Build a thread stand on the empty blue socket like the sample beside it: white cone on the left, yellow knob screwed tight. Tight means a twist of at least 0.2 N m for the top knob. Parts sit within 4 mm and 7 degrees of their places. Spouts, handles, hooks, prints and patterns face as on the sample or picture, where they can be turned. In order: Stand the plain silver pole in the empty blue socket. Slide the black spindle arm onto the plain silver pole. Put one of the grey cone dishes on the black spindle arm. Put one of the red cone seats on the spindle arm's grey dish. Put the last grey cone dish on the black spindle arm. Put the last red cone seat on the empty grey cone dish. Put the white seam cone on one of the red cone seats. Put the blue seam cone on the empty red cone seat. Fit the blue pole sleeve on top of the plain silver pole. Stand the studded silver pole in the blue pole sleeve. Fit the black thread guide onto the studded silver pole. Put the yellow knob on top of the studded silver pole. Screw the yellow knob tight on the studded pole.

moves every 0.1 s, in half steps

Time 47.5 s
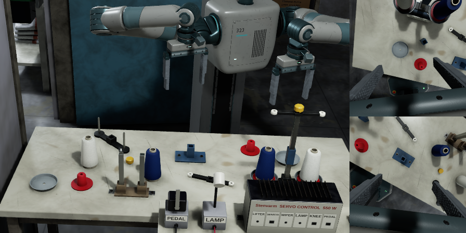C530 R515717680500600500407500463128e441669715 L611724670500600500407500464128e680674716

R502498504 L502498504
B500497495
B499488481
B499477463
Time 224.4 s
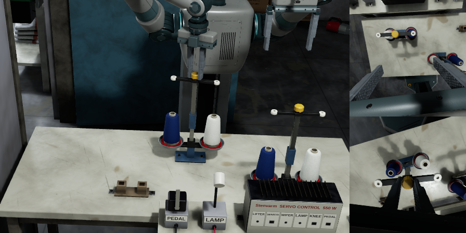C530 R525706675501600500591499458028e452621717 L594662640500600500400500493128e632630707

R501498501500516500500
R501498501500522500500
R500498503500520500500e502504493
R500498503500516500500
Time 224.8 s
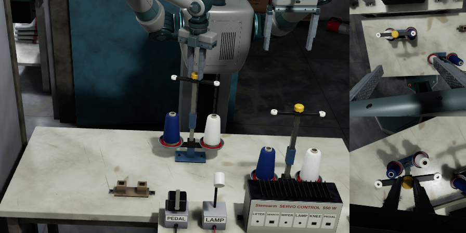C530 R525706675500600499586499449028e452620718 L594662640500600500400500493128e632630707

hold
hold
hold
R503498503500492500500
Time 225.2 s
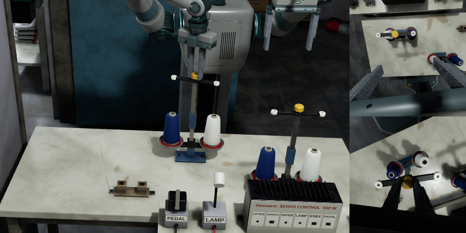C530 R525706675501600500585499447028e452621717 L594662640500600500400500493128e633630707

R501498501500482500500
R501498501500474500500
R500498503500472500500
R500498503500470500500
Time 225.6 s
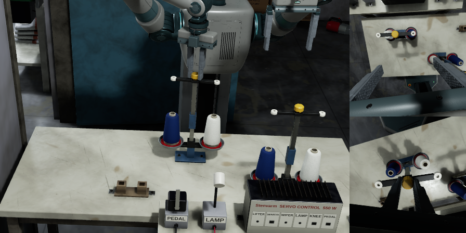C530 R525706675501600500591499460028e451622716 L594662640500600500400500493128e633630707

R500498503500472500500
R500498503500480500500
hold
hold
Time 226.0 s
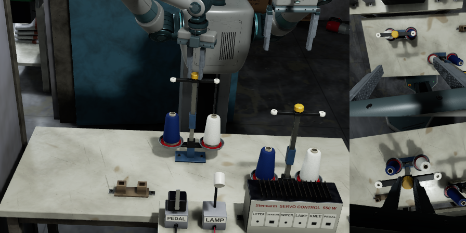C530 R525706675501600500595499470028e450624715 L594662640500600500400500493128e633630707

hold
R501498501500500500540
R501498501500500500540
R501498501500500500540
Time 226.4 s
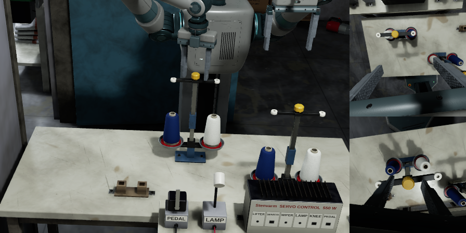C530 R525706675501600500595499470068e450624715 L594662640500600500400500493128e633630707

R501498501500500500540
R500498503500500500540
R500498503500500500527
hold
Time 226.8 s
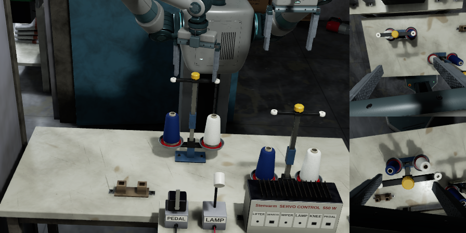C530 R525706675501600500595499470128e450624715 L594662640500600500400500493128e633630707

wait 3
R501496501
R503480503
R503460503
R501432504
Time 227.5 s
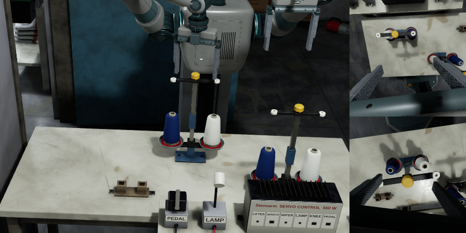C530 R525702675501600500595499470128e450623715 L594662640500600500400500493128e633630707

R498414510
R493408525
R490414539
R488434546
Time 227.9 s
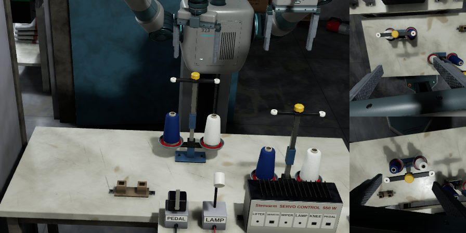C530 R524688679501600500595499470128e449620721 L594662640500600500400500493128e633630707

R489452542e491482532
R493474528
hold
hold
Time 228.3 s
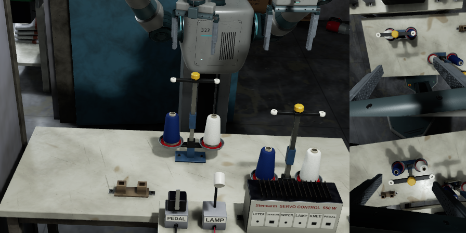C530 R522684683501600500595499470128e448617725 L594662641500600500400500493128e632630707

hold
hold
R501498504
hold
hold
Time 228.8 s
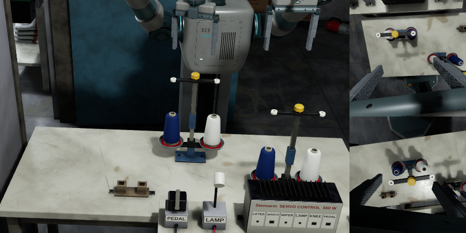C530 R522684683501600500595499470128e448617725 L594662640500600500400500493128e632630707

R501498504
hold
hold
hold
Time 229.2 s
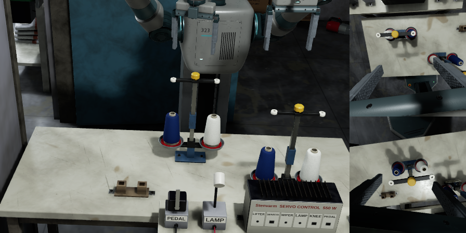C530 R522684684501600500595499470128e448617725 L594662640500600500400500493128e632630707

hold
hold
hold
hold
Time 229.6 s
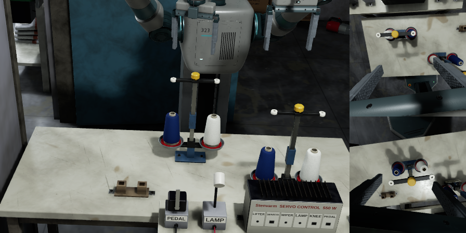C530 R522684684501600500595499470128e448617725 L594662640500600500400500493128e632630707

done
